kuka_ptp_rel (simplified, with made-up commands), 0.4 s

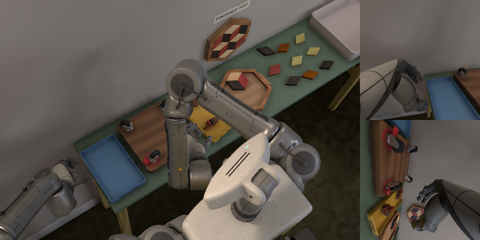R joints 116 2 -120 130 -110 109 -68, 404 -146 180, 33 -83 -44, 94 34 6, 52, tips 13 17 134, 26 84 135, 7 85 136, -11 43 71. L joints 98 93 -119 129 -144 25 -65, 506 293 163, 10 -49 -86, -98 -21 0, 52, tips 13 -17 134, 26 -84 135, 6 -85 135, -11 -43 71. Torso joints 710. Camera -68 336 1446, 38 -31 -87, -54 -84 6

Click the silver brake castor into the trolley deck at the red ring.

END
